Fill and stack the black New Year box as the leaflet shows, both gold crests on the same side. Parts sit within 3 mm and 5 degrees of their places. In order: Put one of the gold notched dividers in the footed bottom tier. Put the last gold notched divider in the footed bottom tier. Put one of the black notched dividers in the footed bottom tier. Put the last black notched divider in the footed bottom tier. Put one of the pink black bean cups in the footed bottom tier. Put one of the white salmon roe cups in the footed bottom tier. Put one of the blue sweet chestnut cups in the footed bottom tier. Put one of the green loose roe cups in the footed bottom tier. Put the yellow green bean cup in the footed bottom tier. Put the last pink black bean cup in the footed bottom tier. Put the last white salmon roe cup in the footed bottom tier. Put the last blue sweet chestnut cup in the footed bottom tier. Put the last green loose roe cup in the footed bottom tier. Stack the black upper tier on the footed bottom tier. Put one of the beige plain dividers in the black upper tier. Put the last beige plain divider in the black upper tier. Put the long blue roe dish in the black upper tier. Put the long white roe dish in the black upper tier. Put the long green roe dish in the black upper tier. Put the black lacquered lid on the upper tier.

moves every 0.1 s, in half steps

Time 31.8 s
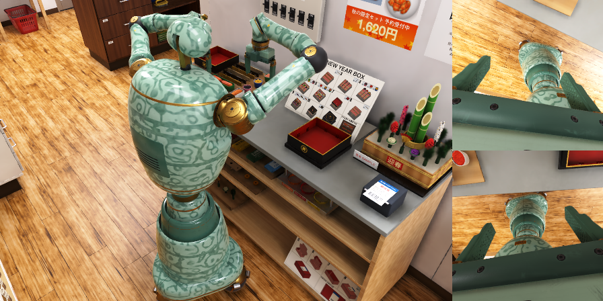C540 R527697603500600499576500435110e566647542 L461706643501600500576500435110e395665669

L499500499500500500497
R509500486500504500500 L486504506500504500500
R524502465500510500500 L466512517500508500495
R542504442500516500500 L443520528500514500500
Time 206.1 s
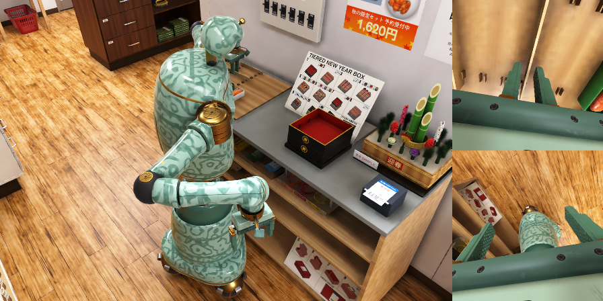C540 R510741430500600500409500459110e438690441 L502771753500600499427500432021e460686703

L500504500
hold
L499500499500500500479
hold
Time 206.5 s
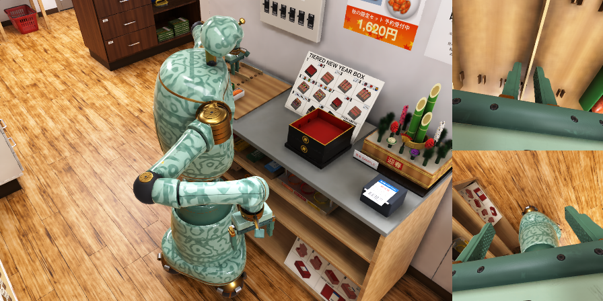C540 R510741430500600500409500459110e438690441 L502773753500600500427500432021e460686703

L500498500
hold
hold
hold
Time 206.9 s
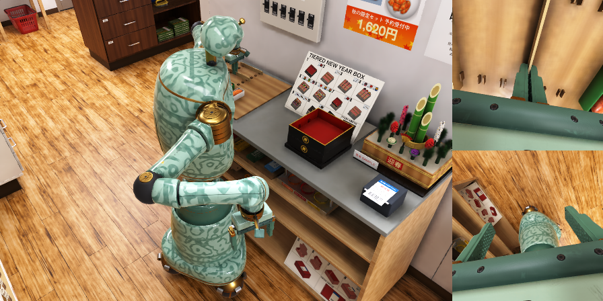C540 R510741430500600500409500459110e438690441 L502773753500600500427500432002e460686703

L501472499
L504446493
L514434469500498500500
L529434444
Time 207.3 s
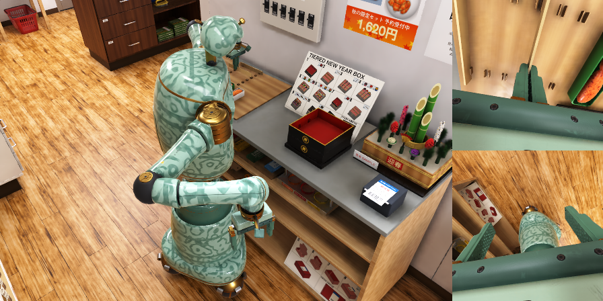C540 R510741430500600500409500459110e438690441 L504762748500600500428501431002e455684702

L540450424500496500500
L549466410
L552476407499496501500
L553478406e504500501
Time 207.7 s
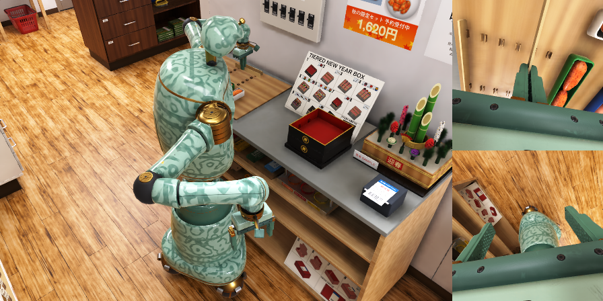C540 R510741430500600500409500459110e438690441 L513755732500600501429501429002e451680700

L552478404497496500500
L553476403497496500500
L553478403
L552478404499496501500
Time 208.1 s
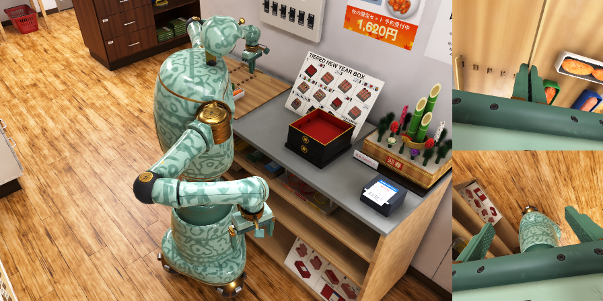C540 R510741430500600500409500459110e438690441 L526749709500600501431501427002e454680701

L552478404
L552478404497496500500
L552478404
L552478407500496500500
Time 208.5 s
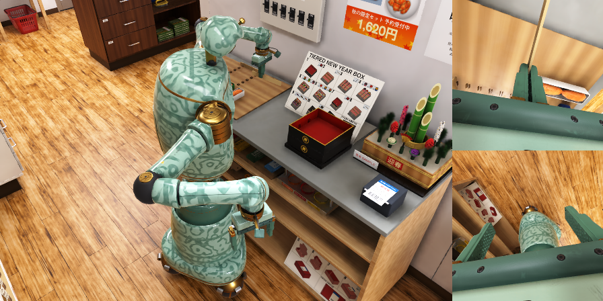C540 R510741430500600500409500459110e438690441 L537745689500600500434500425002e465682703

L550476409
L550478409500496500500
L552478407
L552478407500496500500
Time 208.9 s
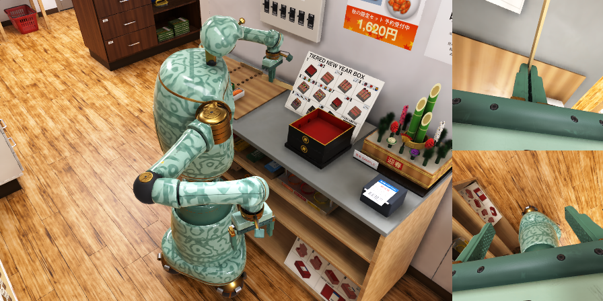C540 R510741430500600500409500459110e438690441 L547740671500600501436501424002e482687703

L552478407e595508483
L552480404499496499500
L552482407499496499500
L552484407499496501500
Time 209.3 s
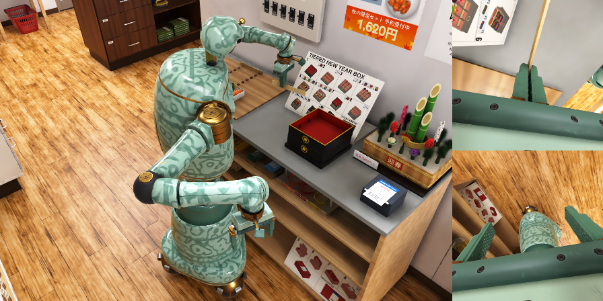C540 R510741430500600500409500459110e438690441 L559736651500600500438500422002e504688698

L553486406500496500500
L552488404499496499500
L552492404499496499500
L553494406499496499500
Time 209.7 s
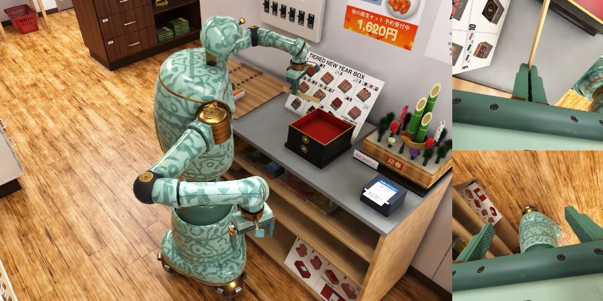C540 R510741430500600500409500459110e438690441 L572734627499600500441500420002e524687685

L552498407500496497500
L552500407
L553504406499496499500
L553506406
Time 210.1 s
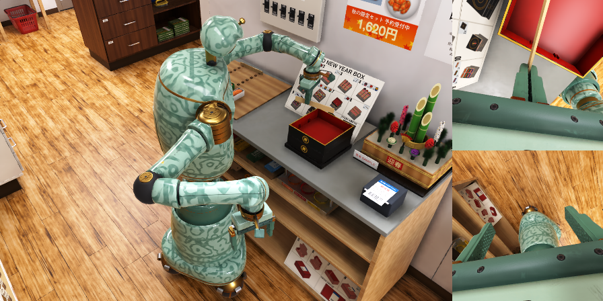C540 R510741430500600500409500459110e438690441 L583734607499600501443500418002e540686668

L549510416499496499500
L539510431
L523508461
L507502487
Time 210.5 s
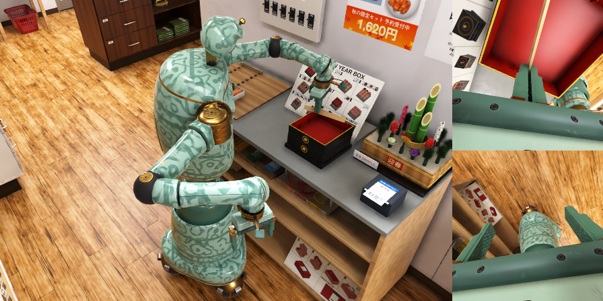C540 R510741430500600500409500459110e438690441 L590736594500600501444500417002e547686652

hold
L500500503
hold
hold
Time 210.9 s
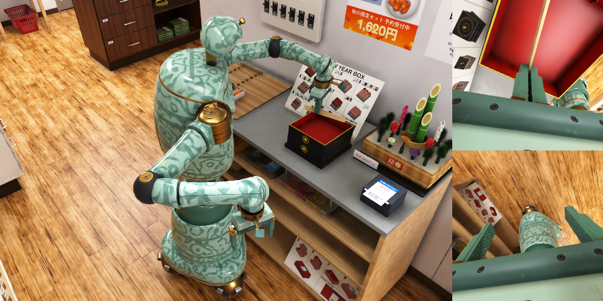C540 R510741430500600500409500459110e438690441 L590736594500600500444500417002e547686652

L510516496
L518534490e506532480
L516544490
L507542496500504497500
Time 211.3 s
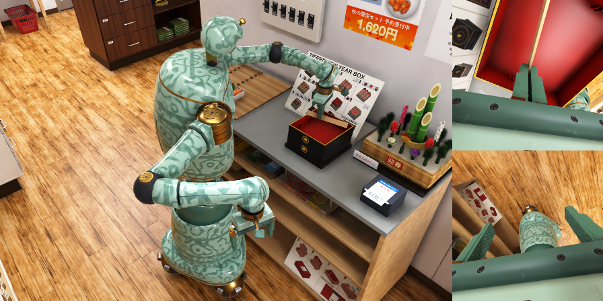C540 R510741430500600500409500459110e438690441 L593743593500600500444500417002e548692649

L504528501500514497500
L504514504499522499500
L506510506500528500500
L504510507500530500500
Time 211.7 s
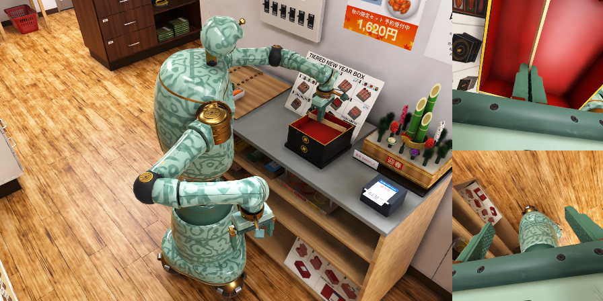C540 R510741430500600500409500459110e438690441 L594747594500600500430500428002e547696649

L501512504500524500500
L501516504500514500500
L501522501500506500500
L500528500
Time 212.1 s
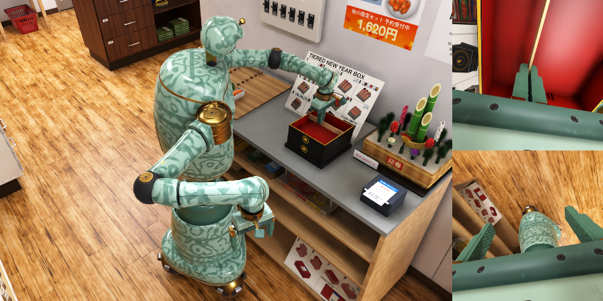C540 R510741430500600500409500459110e438690441 L594751594500600500424500435002e547699649

L500528500
L500528500
L500516500
hold
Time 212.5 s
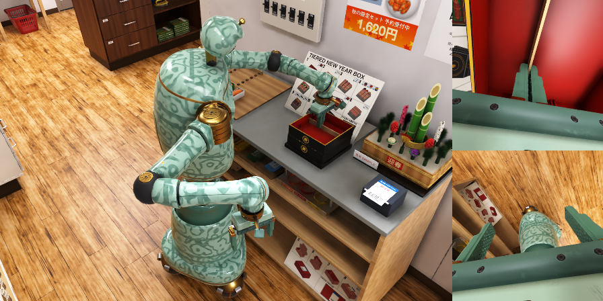C540 R510741430500600500409500459110e438690441 L595756594500600500424500435002e546702649

hold
L500504500500500500514
hold
hold
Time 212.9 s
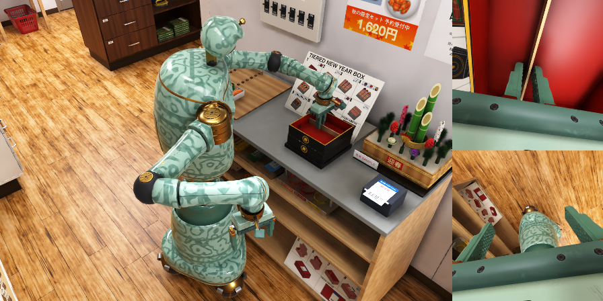C540 R510741430500600500409500459110e438690441 L595756594500600500424500435016e546702649

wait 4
L499498501
L497498500
L497498500
hold
hold
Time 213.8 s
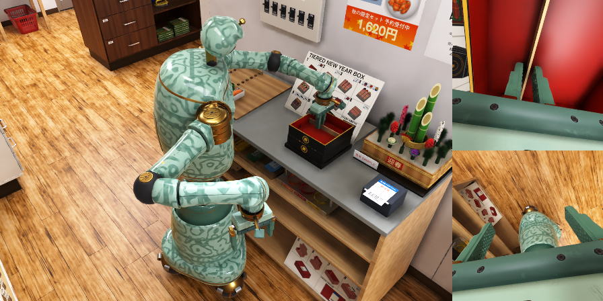C540 R510741430500600500409500459110e438690441 L594756594500600500424500435016e546702649

L499478501
L499452501
L499428504
L498420513500502500504
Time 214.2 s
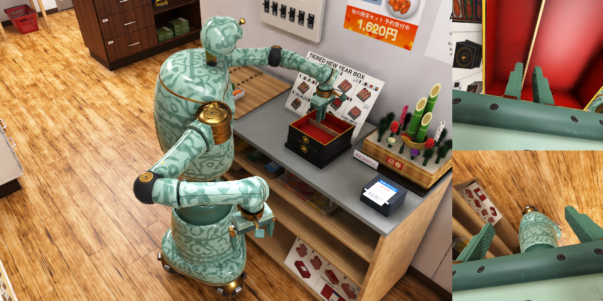C540 R510741430500600500409500459110e438690441 L594745595501600500424500435016e547696650

L494438542500504500500
L491464571500504500504
L488492588500506503500
L488508588500506503500
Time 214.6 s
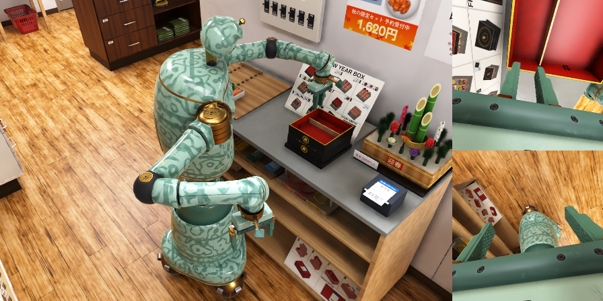C540 R510741430500600500409500459110e438690441 L592738610500600500421500438024e543691661

L489514572500504500500
L491512551500504500500e477516534
L495504527e489512514
hold
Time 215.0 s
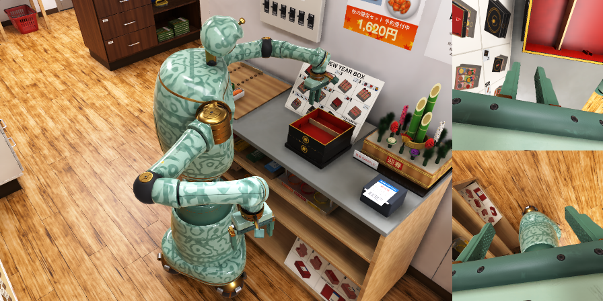C540 R510741430500600500409500459110e438690441 L591740619500600499420500440024e538694669

L500500500
hold
B500501501
B498506507
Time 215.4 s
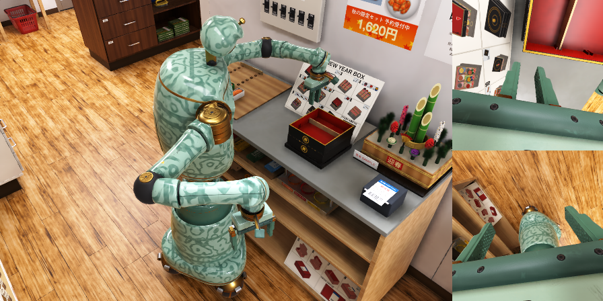C540 R511741431500600500409500459110e439690441 L591740620500600500420500440024e538694669

B493515519
B489526533
B485534543
B482540550
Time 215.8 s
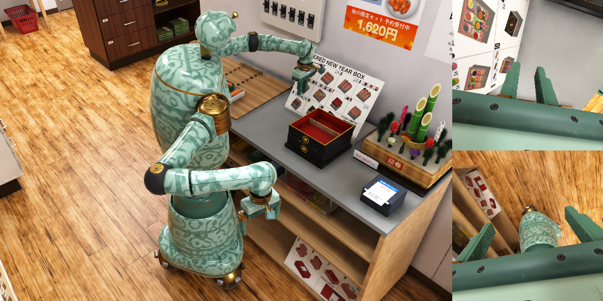C540 R518741449500600500414500449110e444690449 L578741646500600500427500432024e523694685

B482541551
B482540550
B485534543
B489526533
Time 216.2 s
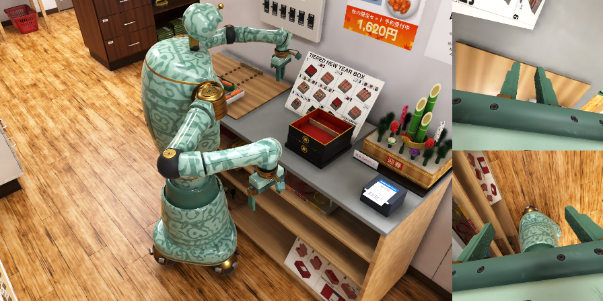C540 R524741471500600500421500439110e452690464 L558741674500600499436500423024e495694709

B493516520
hold
hold
hold
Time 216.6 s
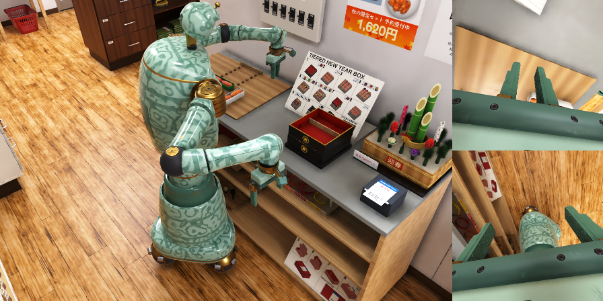C540 R525741477500600500423500436110e453690468 L552740681500600500439500421024e488694714

hold
hold
hold
hold
